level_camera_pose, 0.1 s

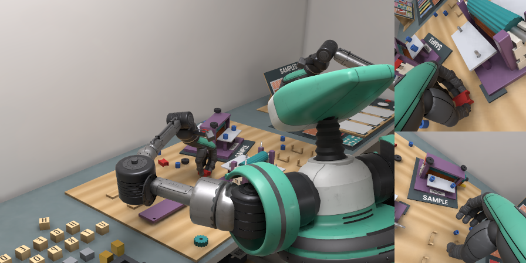R 323 517 1579, 0 100 0, -68 0 73, 45, tips 15 17 124, 21 77 126, 4 77 126, -13 76 122, -27 79 109. L 43 704 1449, 0 100 -1, -66 0 -75, 19, tips 15 -30 124, 21 -64 125, 4 -64 125, -13 -59 122, -27 -61 109. Base. Camera 1566, 1 37 93, 100 -2 0
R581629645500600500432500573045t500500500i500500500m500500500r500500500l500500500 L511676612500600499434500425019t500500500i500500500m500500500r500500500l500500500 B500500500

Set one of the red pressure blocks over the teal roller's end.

Rt500499500 L514667610500600499434500425004t501489497i500507498m500504499r500501500l500499500
